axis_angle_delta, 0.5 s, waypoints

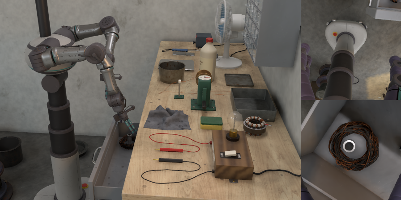R 385 -149 98, 26 22 -94, 64 -77 0, 83, tips 0 -61 89, 8 61 90, -8 61 90. L 274 -28 214, 0 0 -100, 0 -100 0, 83, tips 0 50 96, 8 -49 97, -8 -49 97. Camera 643 -1623 968, -9 89 -44, 99 10 0

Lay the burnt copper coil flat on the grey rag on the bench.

right position: 0.7 0.0 -7.9; rotation: -0.16 -0.98 0.15 0.1; thumb: 0.0 0.0 0.0; index: 0.0 0.0 0.0; middle: 0.0 0.0 0.0
left position: 0.0 0.0 0.0
